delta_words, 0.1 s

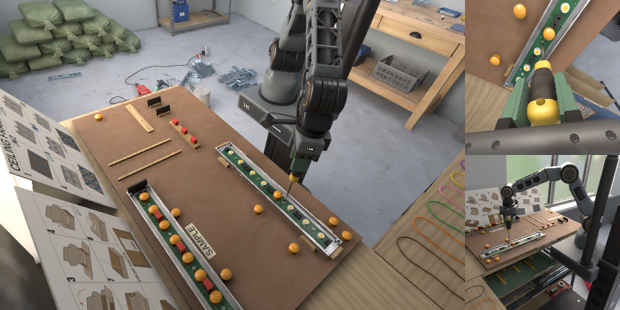R 207 471 463, 0 100 0, 13 0 99, 31. Base. Camera 680, 6 71 70, 100 -9 0

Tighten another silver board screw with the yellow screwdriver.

R up 3 ccw 28 close 9 B500500500
